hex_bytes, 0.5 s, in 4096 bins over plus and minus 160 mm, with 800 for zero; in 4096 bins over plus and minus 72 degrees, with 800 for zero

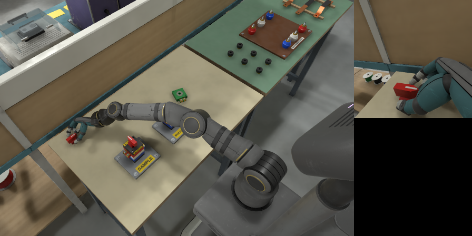R -396 927 557, -53 57 -64, -77 0 64, 21, tips 13 16 105, 13 62 106, 5 37 62. Base. Camera 950, 1 82 58, 100 -1 0

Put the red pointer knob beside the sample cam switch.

800800800800800800E1C8048897FC8057B27F980080080C800800800
